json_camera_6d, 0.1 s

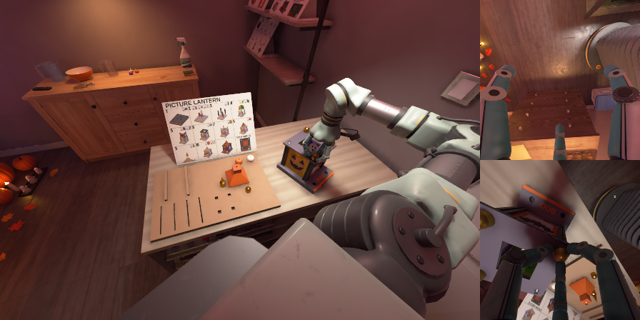R 293 -20 672, 0 70 72, -79 44 -42, 27, tips 0 -20 146, 20 10 146, -18 12 146. L -568 392 137, 0 70 72, 76 -46 45, 142, tips 0 82 147, 71 -41 147, -71 -41 147. Base. Head -40 46. Camera 648, 0 -70 -72
{"right": {"position": [0.293, -0.020, 0.672], "rotation": [0.608, 0.569, -0.553, -0.794, 0.435, -0.425], "gripper": 0.027, "thumb": [0.000, -0.020, 0.146], "index": [0.020, 0.010, 0.146], "middle": [-0.018, 0.012, 0.146]}, "left": {"position": [-0.568, 0.392, 0.137], "rotation": [-0.645, -0.547, 0.533, 0.764, -0.463, 0.449], "gripper": 0.142, "thumb": [0.000, 0.082, 0.147], "index": [0.071, -0.041, 0.147], "middle": [-0.071, -0.041, 0.147]}, "base": [0.000, 0.000, 0.000], "head": [-0.701, 0.800]}

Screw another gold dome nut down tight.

{"right": {"position": [0.293, -0.020, 0.672], "rotation": [0.824, 0.406, -0.396, -0.567, 0.590, -0.575], "gripper": 0.029, "thumb": [0.000, -0.021, 0.146], "index": [0.021, 0.011, 0.146], "middle": [-0.019, 0.012, 0.146]}, "left": {"position": [-0.568, 0.392, 0.136], "rotation": [-0.645, -0.548, 0.533, 0.764, -0.463, 0.449], "gripper": 0.142, "thumb": [0.000, 0.082, 0.147], "index": [0.071, -0.041, 0.147], "middle": [-0.071, -0.041, 0.147]}, "base": [0.000, 0.000, 0.000], "head": [-0.700, 0.800]}
